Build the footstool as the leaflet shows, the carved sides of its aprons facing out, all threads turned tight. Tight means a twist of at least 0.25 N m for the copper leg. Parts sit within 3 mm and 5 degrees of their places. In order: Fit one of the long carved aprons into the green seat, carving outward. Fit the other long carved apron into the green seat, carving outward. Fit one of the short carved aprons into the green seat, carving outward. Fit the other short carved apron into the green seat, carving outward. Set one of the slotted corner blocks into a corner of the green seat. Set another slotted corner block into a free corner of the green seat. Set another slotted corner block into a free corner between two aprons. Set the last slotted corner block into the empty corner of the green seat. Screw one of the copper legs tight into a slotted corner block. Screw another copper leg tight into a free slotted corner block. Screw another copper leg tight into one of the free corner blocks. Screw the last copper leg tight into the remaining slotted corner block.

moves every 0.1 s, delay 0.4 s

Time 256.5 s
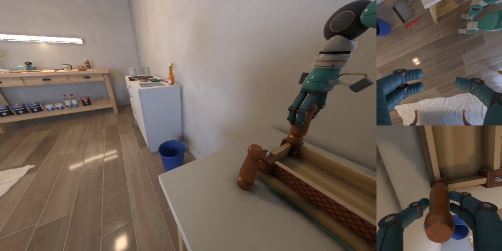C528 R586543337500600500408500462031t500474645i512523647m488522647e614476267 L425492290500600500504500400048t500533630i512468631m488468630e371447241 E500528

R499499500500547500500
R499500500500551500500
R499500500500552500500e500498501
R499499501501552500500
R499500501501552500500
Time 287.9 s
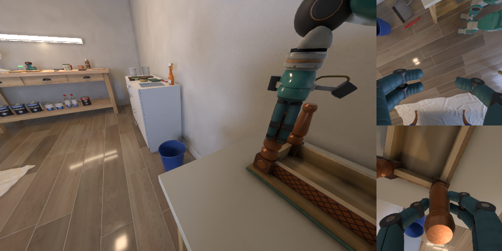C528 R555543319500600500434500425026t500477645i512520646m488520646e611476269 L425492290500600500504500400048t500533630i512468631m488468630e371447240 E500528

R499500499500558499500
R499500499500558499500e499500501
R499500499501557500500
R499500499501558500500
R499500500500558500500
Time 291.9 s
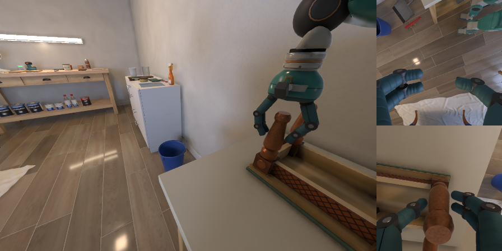C528 R555543319501600500426500567040t500471646i512528647m488528647e611478269 L425492290500600500504500400048t500533630i512468631m488468630e371447240 E500528

R500500500500442500500
R500500500499442500500
R500500500499442500500e500496500
R500500500500441500500
R500500500500441500500
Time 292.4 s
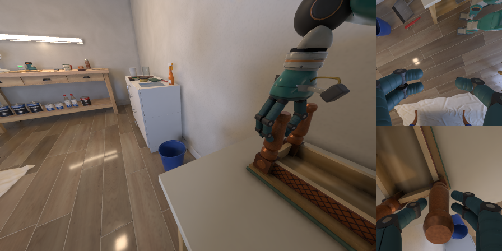C528 R555543319500600501406500466040t500471646i512528647m488528647e612476269 L425492290500600500504500400048t500533630i512468631m488468630e371447241 E500528

R500500500499442500500
R500500500499442500500
R500500501500441500500e500496500
R500500500500446501500
R500499500500466500500
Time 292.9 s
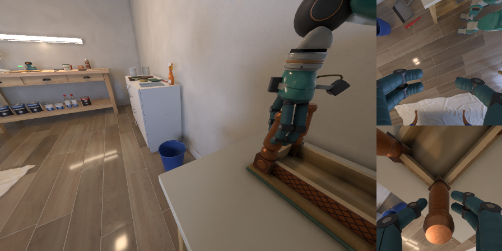C528 R555543319500600500485500401040t500471646i512528647m488528647e611475269 L425492290500600500504500400048t500533630i512468631m488468630e371447241 E500528

R500501500500487500500
hold
hold
Rt500504500i500496500m500495500
Rt500505500i500495500
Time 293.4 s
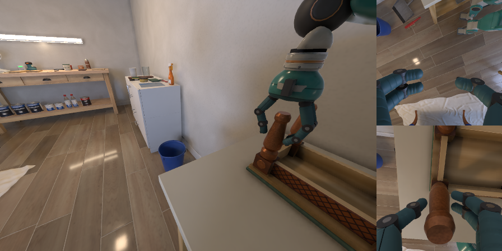C528 R555543319500600500564500423040t500471646i512528647m488528647e611474269 L425492290500600500504500400048t500533630i512468631m488468630e371447241 E500528

Rt500505500i500495500m500495500
R500500500500501500500t500505500i500495500m500495500
Rt500501500i500495500m500495500
Rt500506498i500496499m500496499
Rt500518493i500487495m500487495
R500500500500503500500t500530486i500479491m500478491
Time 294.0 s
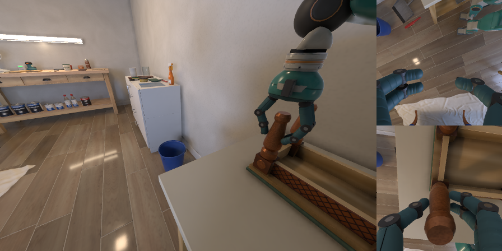C528 R555543319500600500564501423032t500475646i512524647m488524647e611475269 L425492290500600500504500400048t500533630i512468631m488468630e371447241 E500528

R500500500500513500500t500532484i500476490m500476490
R500499500500524500500t500532484m500476490
R500499500500539500500
R500499500500551500500t500531485
R500499499500557500500i500476490e500499500
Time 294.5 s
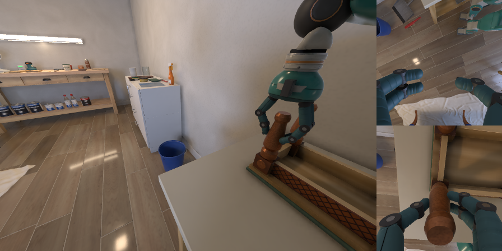C528 R555543319500600500560500420026t500477645i512521646m488521646e611475269 L425492290500600500504500400048t500533630i512468631m488468630e371447240 E500528

R500499499501558500500
R500499499501558500500
R500499500500558500500
R499499500500558500500
R499499500501558499500e499499501
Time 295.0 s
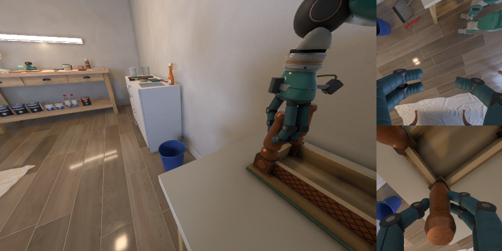C528 R555543319500600500481500402026t500478645i512521646m488521646e611475269 L425492290499600500504500400048t500533630i512468631m488468630e371447240 E500528

R499499500501558499500
R499499500501558500500
R499499500501558500500
R499499500500558500500
R499499501500558500500e499500501
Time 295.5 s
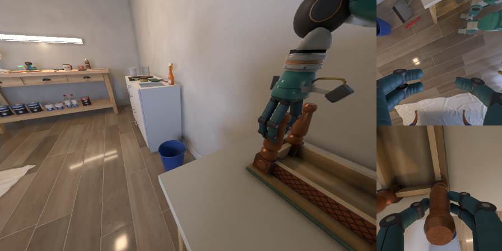C528 R555543319500600500405500469026t500478645i512521646m488521646e611476269 L425492290499600500504500400048t500533630i512468631m488468630e371447241 E500528

R499499501500558500500
R499499501501558499500
R499499501501558499500
R500499501501558500500
R500499501500558500500e500501500
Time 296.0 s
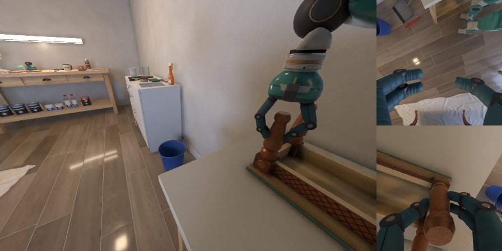C528 R555543319500600500427500568026t500477645i512521646m488521646e611478269 L425492290499600500504500400048t500533630i512468631m488468630e371447241 E500528

R500499501500559500500
R500499501501559499500
R500499501501558499500
R500499501500558500500
R500500501500558500500e500501500
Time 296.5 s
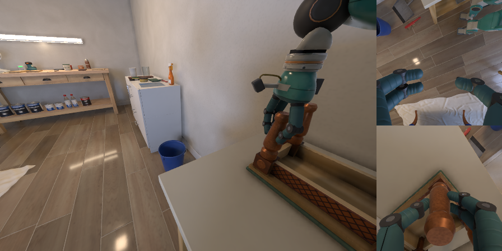C528 R555543319500600499525501597026t500477645i512521646m488521646e611479269 L425492290500600500504500400048t500533630i512468631m488468630e371447241 E500528

R500499501501558500500
R501499500501558500500
R501499500501554500500
R500500500500535499500
hold
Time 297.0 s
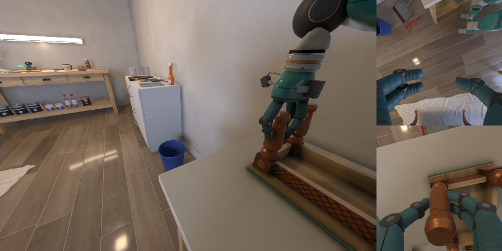C528 R555543319500600500597500525026t500478645i512521646m488521646e611481269 L425492290500600500504500400048t500533630i512468631m488468630e371447241 E500528

hold
hold
Rt500517494i500488496m500487496
R501499500500498500500t500499500i500499500m500499500
R501499500500490500500t500499500i500501500m500501500
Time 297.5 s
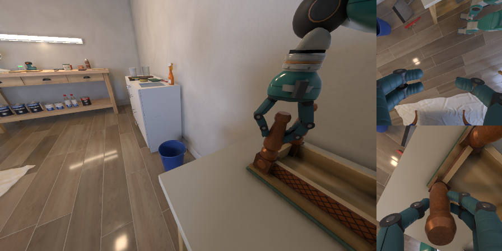C528 R555543319500600500593500463026t500478645i512521646m488521646e611483269 L425492290500600500504500400048t500533630i512468631m488468630e371447241 E500528

R500500500500479500500t500498500i500502500m500503500
R500500500499463500500t500498500i500504500m500504500
R500500500499450500500t500498500e500494501
R500500500500444500500t500498500
R500500500500443501500t500499500i500502500m500502500
R500500500499443500500m500502500
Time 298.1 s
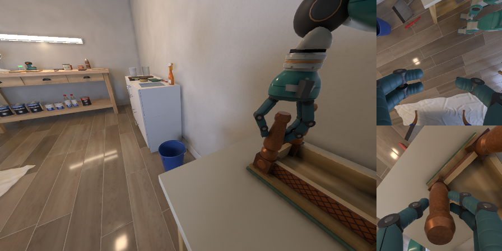C528 R555543319500600500599500485032t500474645i512523646m488523647e611482269 L425492290500600500504500400048t500533630i512468631m488468630e371447241 E500528

R501500500499443500500t500499500i500502500
R500500500499442500500e500494501
R500500500499443500500m500501500
R500499500500443500500
R500500500500443501500
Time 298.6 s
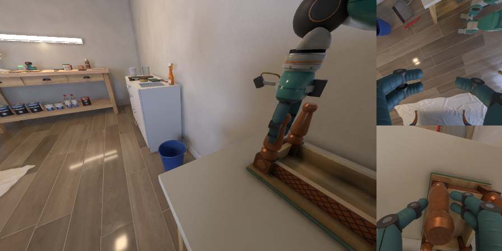C528 R555543319500600500564500577037t500472645i512527646m488527647e611480269 L425492290500600500504500400048t500533630i512468631m488468630e371447241 E500528

R500500500499443501500
R500500501499442500500e499495501
R500500501500442500500
R500500500500443500500
R500501499499443500500
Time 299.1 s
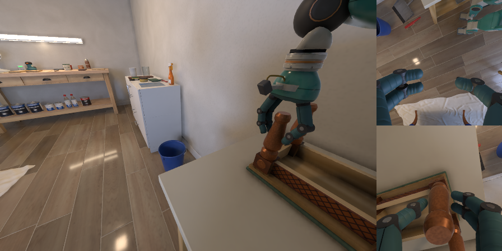C528 R555543319500600500465500594039t500471645i512528646m488528647e611479269 L425492290500600500504500400048t500533630i512468631m488468630e371447241 E500528

R500500500499443500500
R500499500500442500500e500495500
R500499500500442500500
R500499500500443500500
R500501500499447500500
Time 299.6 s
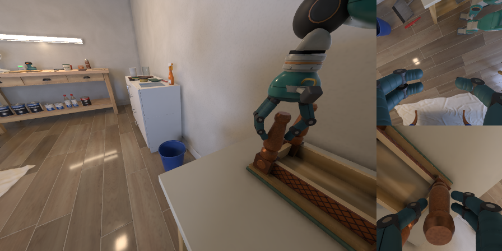C528 R555543319500600500401500515039t500471645i512528646m488528647e611477269 L425492290500600500504500400048t500533630i512468631m488468630e371447241 E500528

R500501500499466500500
R500500500500488500500
hold
R500500500500500500500
hold
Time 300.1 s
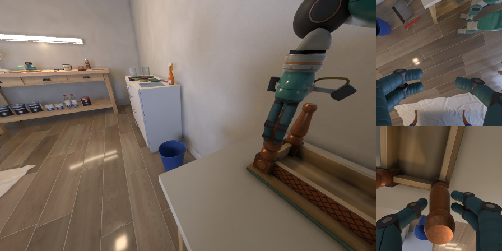C528 R555543319500600500434500425039t500471645i512528646m488528647e611476269 L425492290500600500504500400048t500533630i512468631m488468630e371447241 E500528

hold
Rt500504500i500496500m500496500
Ri500495500m500495500
Rt500504500m500495500
R500500500500501500500t500504500i500495500m500495500
Rt500499500i500495500m500495500
Rt500505499i500496499m500496499
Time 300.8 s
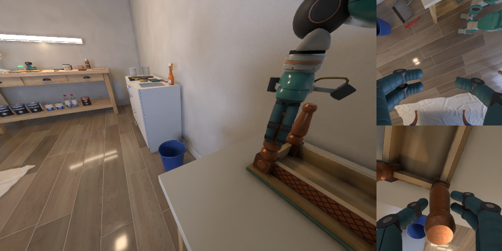C528 R555544319500600500438500422036t500473645i512526646m488526647e611476269 L425492290500600500504500400048t500533630i512468631m488468630e371447241 E500528

R501500500500501500500t500518494i500488496m500487496
R501500501500503500500t500530487i500479492m500479492
R500500501500512500500t500532484i500476490m500476490
R500500500501524500500t500531484i500474489m500474489
R500500500501537500500e501498500
R500500500500547500500
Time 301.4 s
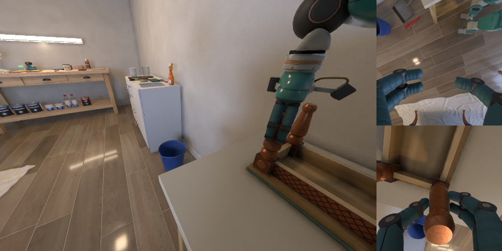C528 R555543319500600500437500422028t500476645i512522647m488521647e611476269 L425492290500600500504500400048t500533630i512468631m488468630e371447241 E500528

R500499500500552500500i500475490
R499500500501553500500
R499500501501553499500
R499500501500553499500
R499500501500553500500e499500501
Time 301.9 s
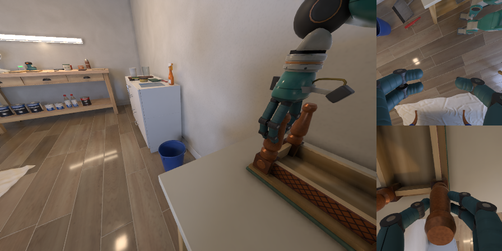C528 R555543319500600500407500464026t500478645i512522646m488521646e611476269 L425492290500600500504500400048t500533630i512468631m488468630e371447241 E500528

R499500501501553500500
R500501502501553499500
R500501502501553499500
R500502502501553500500
R500502502500552500500
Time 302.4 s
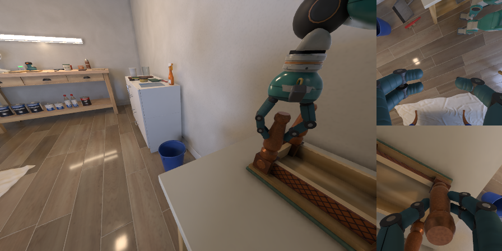C528 R555543319500600499418500557026t500478645i512521646m488521646e611478269 L425492290499600500504500400048t500533630i512468631m488468630e371447241 E500528

R500502502500546500500e499501501
R500502502500539500500
R501502502501536499500
R501502502501536499500
R501502502500536500500
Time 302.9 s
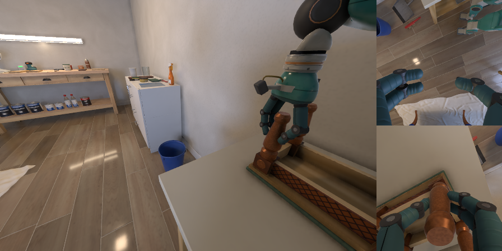C528 R555544319500600500502500600026t500478645i512521646m488521646e611480269 L425492290500600500504500400048t500533630i512468631m488468630e371447241 E500528

R501502502500536500500
R501502502500535500500
R501502501500533499500
R501502501500522499500e500499500
R501502501500510500500
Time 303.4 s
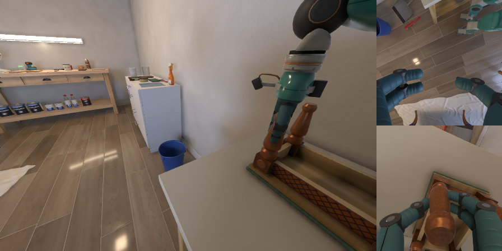C528 R555544319500600500565500576026t500478645i512521646m488521646e611480269 L425492290500600500504500400048t500533630i512468631m488468630e371447241 E500528

hold
hold
R502502501500499500500t500524490i500482494m500480493
R502501501500497500500t500508497i500494498m500493498
R501501501500496499500t500499500i500501500m500501500
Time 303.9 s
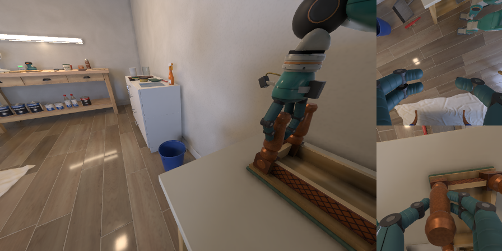C528 R555543319500600500591500542026t500478645i512520646m488521646e611481269 L425492290500600500504500400048t500533630i512468631m488468630e371447241 E500528

R501500501500496499500t500498500i500502500m500502500
R501500500500497500500t500498500i500503500m500504500
Rt500497500i500504500m500504500
Rt500490500i500511500m500510500
Rt500489500m500509500
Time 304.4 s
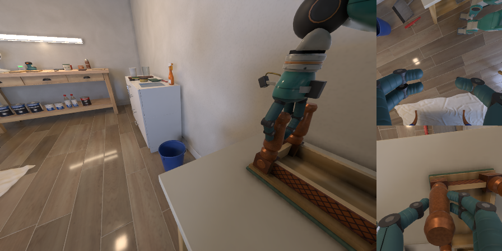C528 R555543319500600500589500546029t500476645i512521646m488522647e611481269 L425492290500600500504500400048t500533630i512468631m488468630e371447241 E500528

Rt500494500
hold
R500496500
R500487500
R499474500
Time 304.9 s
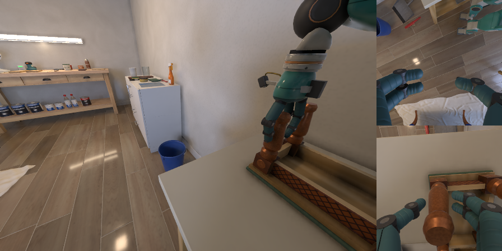C528 R555543319500600500588500548048t500466645i512531646m488531647e611481269 L425492290500600500504500400048t500533630i512468631m488468630e371447241 E500528

R499460500
R502453497
R506453492
R514458481
R524464468e526476474
